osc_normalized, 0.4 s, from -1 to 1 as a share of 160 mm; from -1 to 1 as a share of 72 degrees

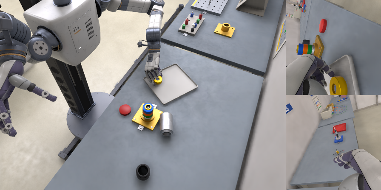R 397 -484 411, 81 -12 -57, -20 -98 -7, 96, tips 15 -12 123, 21 106 124, 4 106 125, -13 107 122, -28 104 102. L 486 76 21, 54 -4 -84, 8 100 0, 36, tips 15 -11 124, 15 -81 125, 6 -44 74, -10 -40 66, -21 -39 60. Base. Camera 758 -588 842, -28 52 -80, 88 47 0

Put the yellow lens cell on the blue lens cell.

[0.000, 0.000, 0.000, 0.000, 0.000, 0.000, -1.00, 0.000, 0.000, 0.000, 0.000, 0.000, 0.000, 0.000, 0.000, 0.000, 0.000, 0.000, 0.000, 0.000, 0.000, 0.000, 0.000, 0.000, 0.000, 0.000, 0.000, 0.000, 0.48, -0.001, -0.023, 0.000, 0.000, 0.035, 0.000, 0.000, 0.000, 0.000, 0.000, 0.000, 0.000, 0.000, 0.000, 0.000, 0.000, 0.000, 0.000]
